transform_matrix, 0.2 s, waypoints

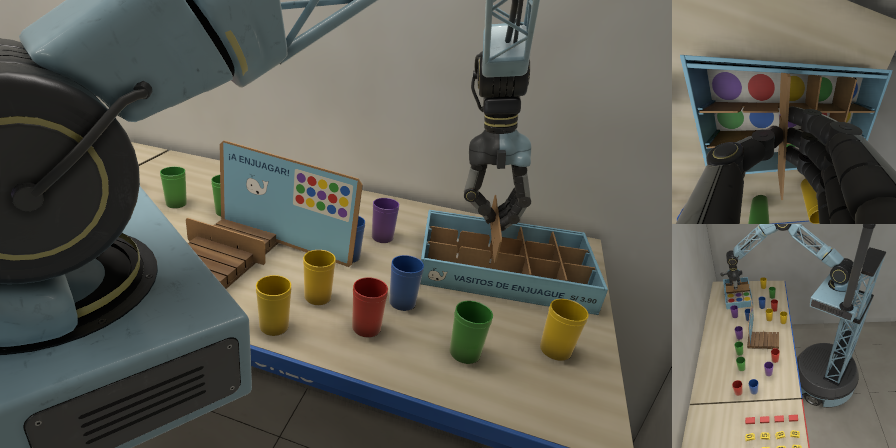R 858 154 121, 10 -12 -99, 66 -74 16, 0, tips 0 -12 175, 30 10 178, 0 10 177, -30 10 178. Base. Camera 47 -386 584, 53 70 -49, 82 -58 5
matrix: 0.745 0.659 0.100 0.858 0.667 -0.736 -0.119 0.154 -0.005 0.156 -0.988 0.121; gripper: 0.000; thumb: 0.000 -0.012 0.175; index: 0.030 0.010 0.178; middle: 0.000 0.010 0.177; ring: -0.030 0.010 0.178
base: 0.000 0.000 0.000

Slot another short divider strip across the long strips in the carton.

matrix: 0.744 0.660 0.106 0.858 0.668 -0.734 -0.120 0.153 -0.001 0.160 -0.987 0.117; thumb: 0.000 -0.002 0.171; index: 0.030 0.004 0.175; middle: 0.000 0.006 0.176; ring: -0.030 0.004 0.175
